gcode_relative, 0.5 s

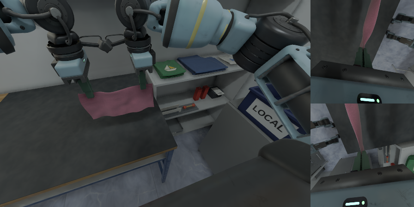R 514 -85 248, -1 0 -100, 100 -1 -1, 2. L 520 89 249, 0 1 -100, -100 1 0, 2. Base. Head -18 45. Camera 186 -26 486, 67 -22 -71, -31 -95 0

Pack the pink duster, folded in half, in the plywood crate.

T1 G91 G1 X0.4 Y0.3 Z0.0 A0.0 B0.0 C0.0 S0.0
T2 G91 G1 X0.0 Y0.0 Z0.0 A0.0 B0.0 C0.0 S0.0
M100 (base) 1.0 15.3 0.0
